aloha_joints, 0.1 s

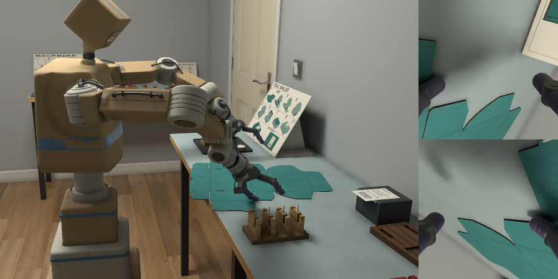R joints 100 33 -125 98 -30 -33 5, 572 -226 38, 69 12 -71, -59 66 -46, 86, tips 0 -52 146, 0 50 147. L joints 97 25 -121 69 -30 -10 -30, 654 231 45, 64 -15 -75, 76 26 60, 87, tips 0 53 146, 0 -51 146. Torso joints 437. Base. Camera 145 -1466 589, 18 94 -27, 98 -18 2
[1.692, 0.428, -2.112, 1.197, -0.523, -0.167, -0.525, 0.69, 0.000, 0.053, 0.146, 0.000, -0.051, 0.146, 1.752, 0.583, -2.181, 1.719, -0.516, -0.570, 0.079, 0.68, 0.000, -0.052, 0.146, 0.000, 0.050, 0.147, 0.437, 0.000, 0.000, 0.000]

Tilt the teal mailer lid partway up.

[1.683, 0.415, -2.115, 1.168, -0.519, -0.152, -0.532, 0.74, 0.000, 0.053, 0.146, 0.000, -0.057, 0.146, 1.744, 0.573, -2.182, 1.697, -0.513, -0.559, 0.075, 0.74, 0.000, -0.052, 0.146, 0.000, 0.058, 0.146, 0.437, -0.027, -0.010, 0.058]
